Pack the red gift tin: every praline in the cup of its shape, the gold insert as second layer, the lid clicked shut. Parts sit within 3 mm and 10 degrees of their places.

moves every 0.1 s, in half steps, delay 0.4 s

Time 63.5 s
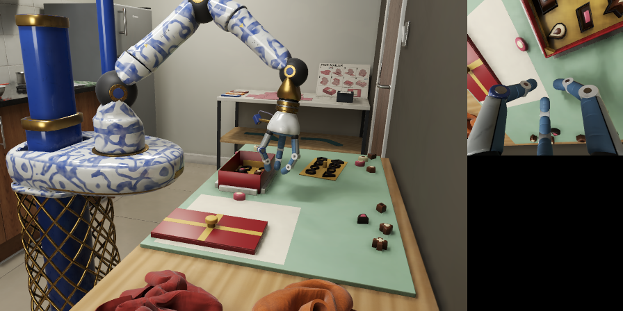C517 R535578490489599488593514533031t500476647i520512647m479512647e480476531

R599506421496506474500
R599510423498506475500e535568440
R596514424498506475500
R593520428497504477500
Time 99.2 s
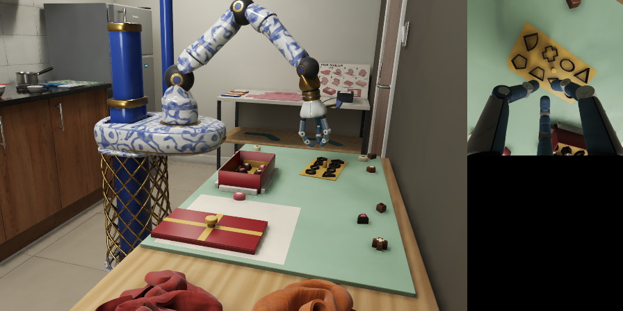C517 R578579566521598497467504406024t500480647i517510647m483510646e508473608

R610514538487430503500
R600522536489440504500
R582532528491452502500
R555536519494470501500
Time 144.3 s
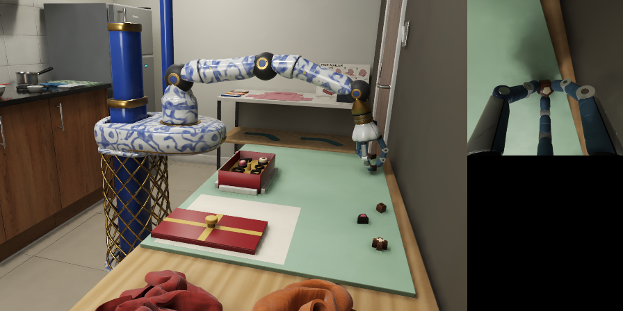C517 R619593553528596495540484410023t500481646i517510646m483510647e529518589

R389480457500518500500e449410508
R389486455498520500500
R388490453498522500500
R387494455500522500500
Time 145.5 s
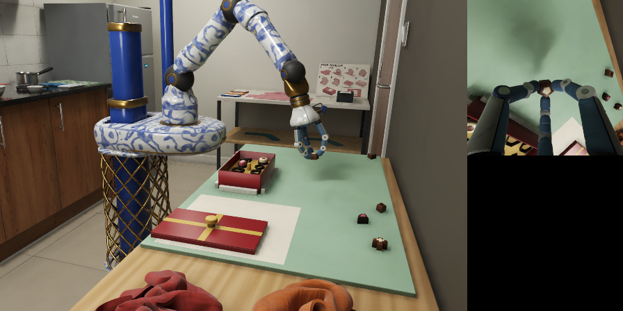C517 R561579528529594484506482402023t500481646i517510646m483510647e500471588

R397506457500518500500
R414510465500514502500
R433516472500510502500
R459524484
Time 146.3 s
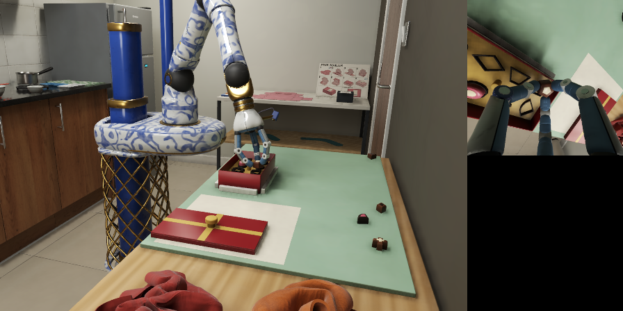C517 R520580510525594476480481404023t500481646i517510646m483510647e481464578

R502504500
hold
hold
R500500500503500503500
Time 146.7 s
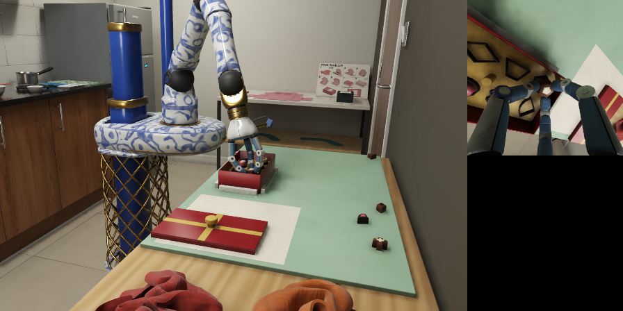C517 R515586508525594476478481404023t500481646i517510646m483510647e480466574

R500498498507500506500
R502498499508498508500
R502498499510498511500
R500498498510500511500
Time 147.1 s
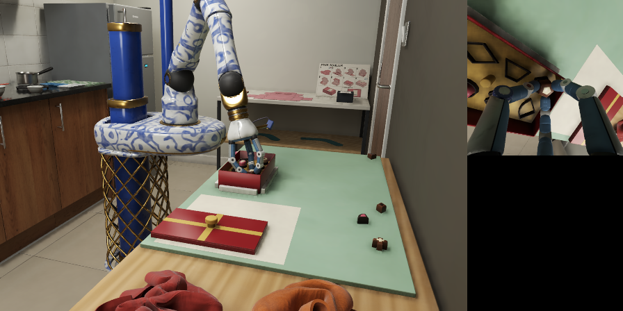C517 R515587509525594476478481404023t500481646i517510646m483510647e481466573

R500500500506500508500
hold
hold
R502500500501498502500
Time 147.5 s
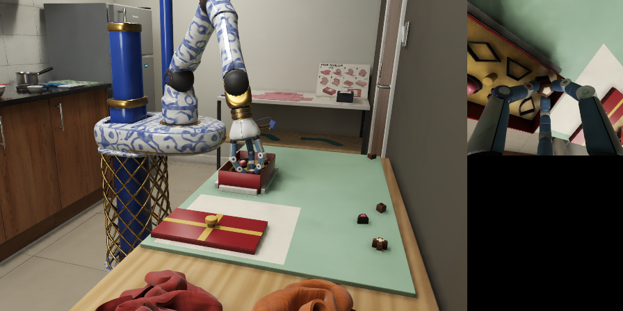C517 R515587509519597483480486403023t500481646i517510646m483510647e485468574

hold
R500504500
R498506501
R500506502
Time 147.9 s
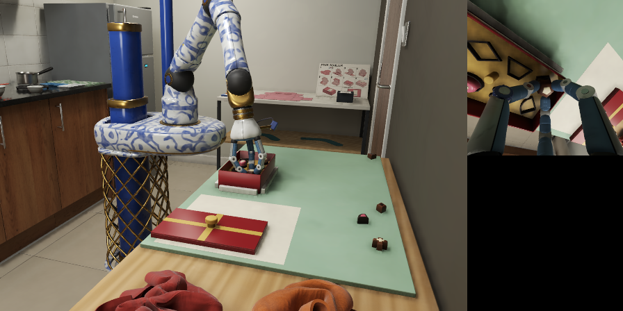C517 R515587509516597484480488403023t500481646i517510646m483510647e488469575

R500504500
hold
R500502500
hold
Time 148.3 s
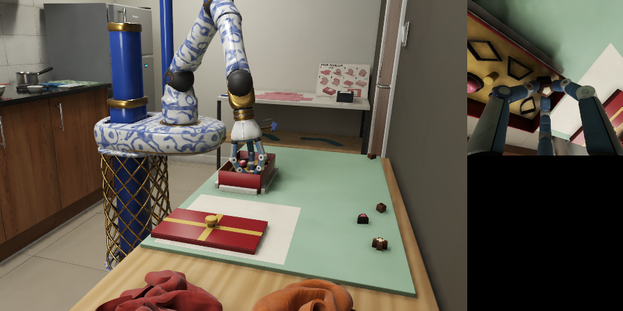C517 R515587509515598485481488402023t500481646i517510646m483510647e488470574

R500500500
Rt500501500i498498499m503498499
Ri499499500m501499500
Rt500499500i501500500m499500500
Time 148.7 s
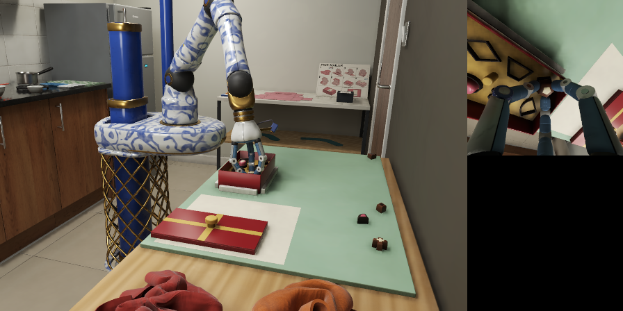C517 R515588509515598485481488402023t500481646i517510646m483510647e488470574

Ri501501500m499501500
Rt500498500i502501500m498501500
Ri501501500
Rt500498500
hold
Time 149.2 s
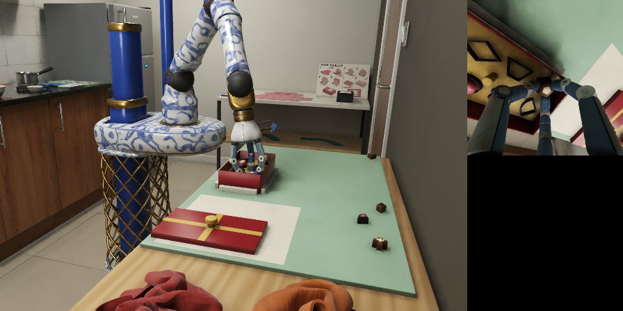C517 R515588509515598485481488402024t500481647i518510647m482510647e488470574

R500496500t500499500
R500482500t500499500
R502468500
R503460503
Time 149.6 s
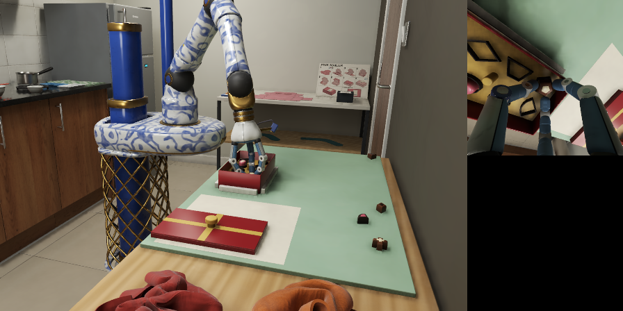C517 R515588509515598485481488402028t500478647i519511647m480511647e488470574

R513456507500498500500
R537466525500492500500
R564478544500486502500
R583488559500478502500
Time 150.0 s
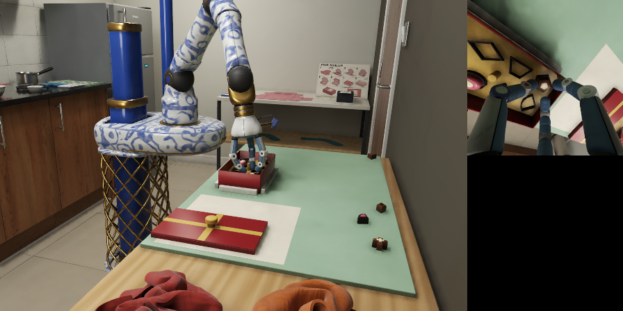C517 R516584509516598485481488402029t500477647i519511647m480511647e488469576

R593492565498470501500
R595496566496462501500
R597498566496454499500
R597498568496450499500
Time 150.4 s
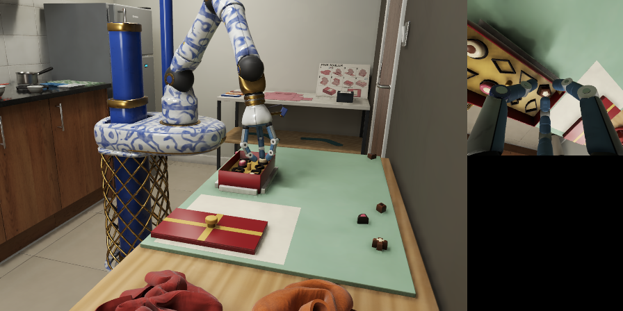C517 R525577516516598486489488401029t500477647i519511647m480511647e488466582

R597498568496450499500
R597500568494450499500
R597502568494448499500
R597502568494448499500
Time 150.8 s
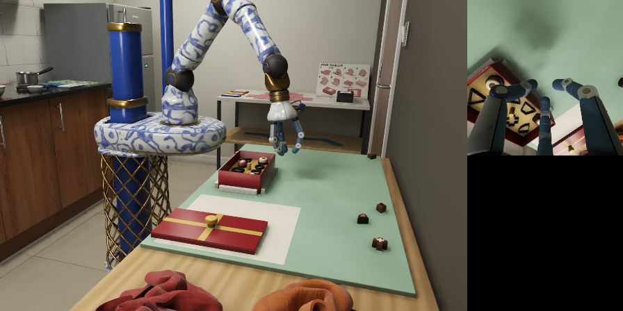C517 R546576530519597488519485403029t500477647i519511647m480511647e493466588

R597500566492448498500
R597502566493448496500
R597502568493450496500
R597504568491450496500
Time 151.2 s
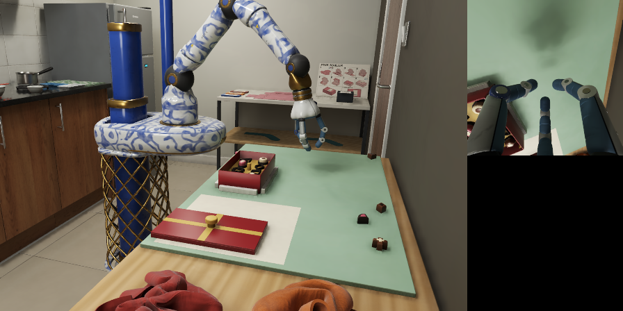C517 R567576545523597492553481418029t500477647i519511647m480511647e500469592

R597504568491448494500
R597504568491448494500
R597506566489450493500
R597510566489452493500
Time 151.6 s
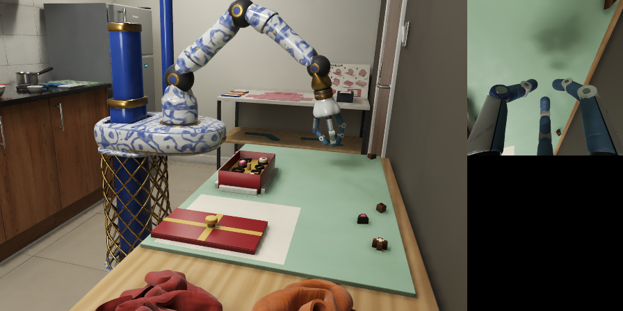C517 R586577558526597495577477441029t500477647i519511647m480511647e507475594

R597512566489454493500
R593516565491460494500
R588522562491466494500
R571530548493476494500
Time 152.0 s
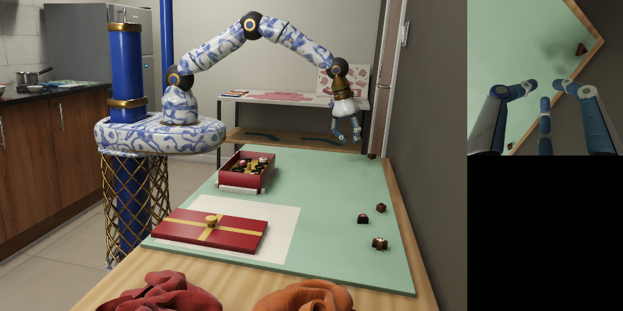C517 R609578575530595499593470480029t500477647i519511647m480511647e517485597

R552538533495484495500
R529536517499490496500
R511530507
R502516499
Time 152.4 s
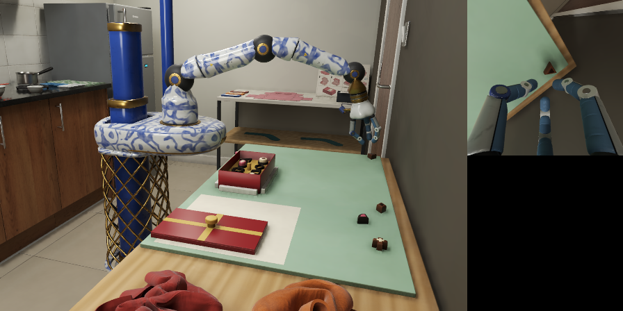C517 R629582589533594502594467510029t500477647i519511647m480511647e528504601

R500504498498500500500
hold
R500498500500500500500
hold
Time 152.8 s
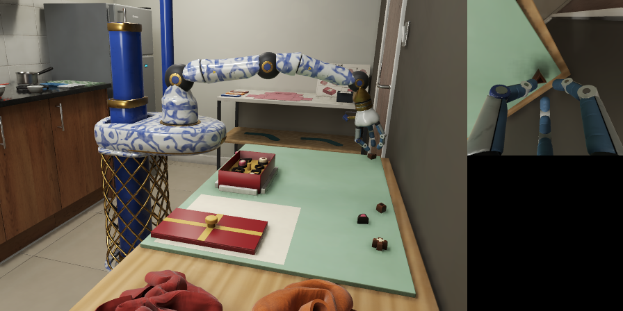C517 R634589592534594503593466516029t500477647i519511647m480511647e532519603

R500500500
Rt500503500i498499500m502499500
R498506500500496500500t500503499i496498498m504497498
R497512497500494500500t500502500i498499500m502499500
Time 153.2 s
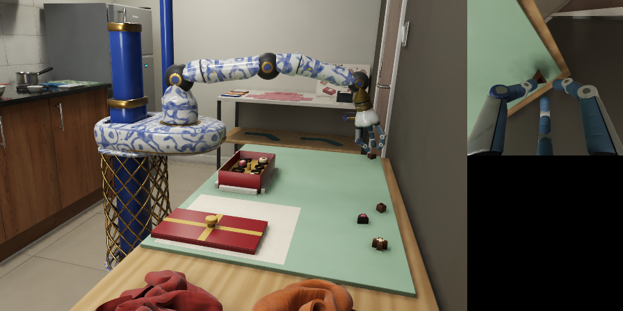C517 R634589592534594502593466516029t500477647i519511647m480511647e532520603

R497518497500494500500t500503499i496498498m504498498
R498524500t500500501i501500501m500500501
R498524500
R500520500
R500510500
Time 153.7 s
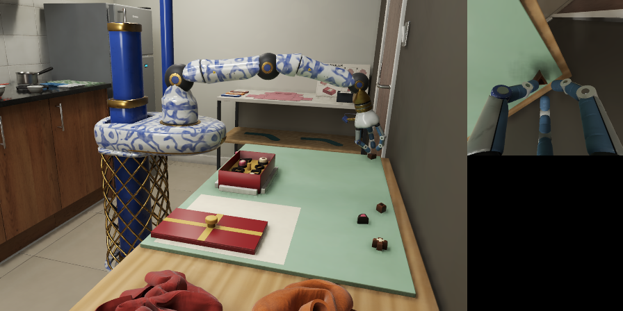C517 R634590592534594503592466518023t500480646i517510646m483510646e532520602

hold
hold
hold
Rt500506500i495498500m505497500
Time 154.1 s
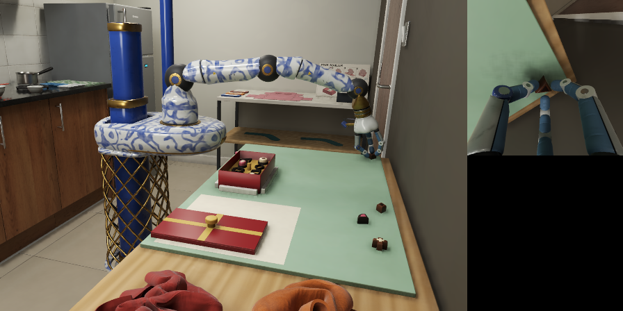C517 R633595592534594503592466519024t500480647i517510647m483510647e533522602

hold
Rt500506500i495497500m505497500
Rt500506499i495497499m506497499
Rt500503498i497498498m503498498
Rt500504498i496497497m505497497
R500494500t500503498
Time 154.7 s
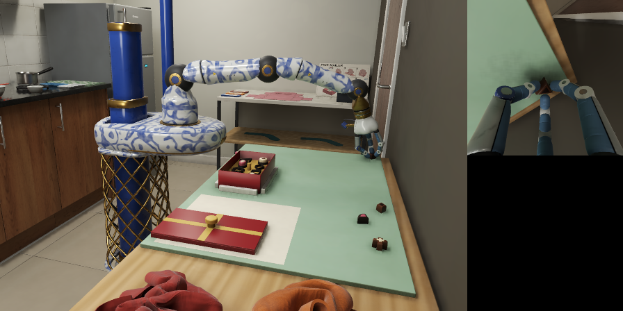C517 R633595592534594503592466519017t500484647i515509647m486508647e533522602

R500482500i496498498m504498498
R492468500
R475458500
R446462502
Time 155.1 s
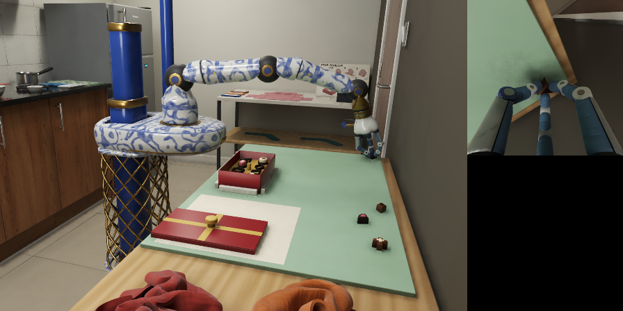C517 R633595592534594503592466519013t500486647i513508647m487507647e533522602

R411478503e450364503
R396496506
R402512506
R431526504
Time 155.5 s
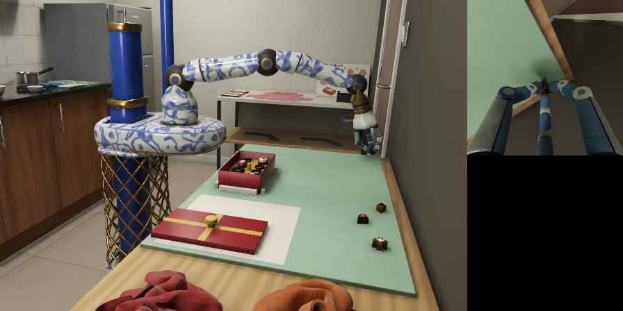C517 R631590592535594503592465519013t500486647i513508646m488507647e531514602

R462538503
R485538501
R496526499
R498514500
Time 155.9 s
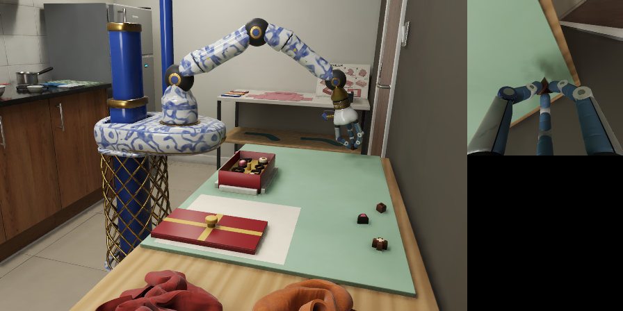C517 R612588593536593503591464519013t500486647i513508646m488507647e520489602

hold
hold
R500500500
hold
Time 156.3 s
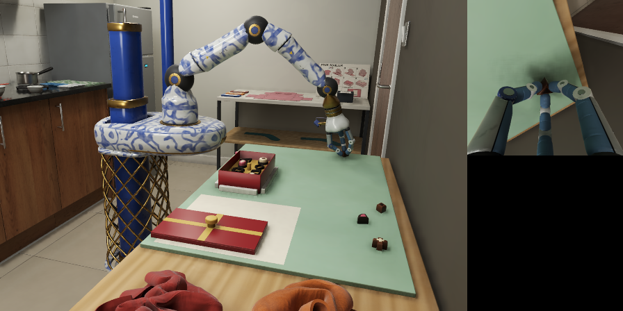C517 R607595593535594503592465519013t500486647i513508646m488507647e520489601

Rt500502499i498499499m502498499
Rt500501500i499500500m501500500
Rt500499500i501501500m499501500
Rt500498500i502501500m498501500
Rt500497500i502501500m498501500
Rt500497500i503501500m497501500
